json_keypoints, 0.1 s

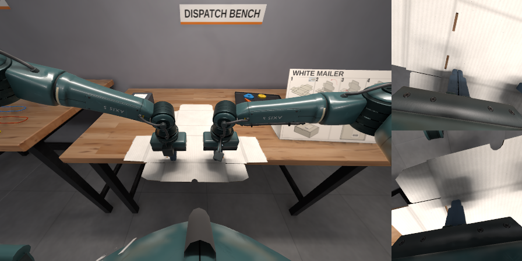R 436 -73 796, 11 -1 -99, -2 100 -1, 0. L 432 95 796, 12 0 -99, 2 -100 1, 0. Base. Head 1 40. Camera 114 2 1199, 76 2 -64, 2 -100 0
{"right": {"points": [423.6, -71.9, 915.3, 436.4, -83.1, 796.0, 436.0, -63.1, 795.8]}, "left": {"points": [416.7, 95.6, 915.1, 431.8, 85.2, 796.1, 431.3, 105.2, 796.0]}, "base": [0.0, 0.0, 0.000], "head": [0.022, 0.700]}

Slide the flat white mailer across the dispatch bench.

{"right": {"points": [432.7, -71.7, 930.3, 445.4, -82.9, 811.0, 445.0, -62.9, 810.8]}, "left": {"points": [426.7, 95.9, 931.1, 441.8, 82.9, 812.2, 441.3, 107.9, 812.0]}, "head": [0.020, 0.699]}
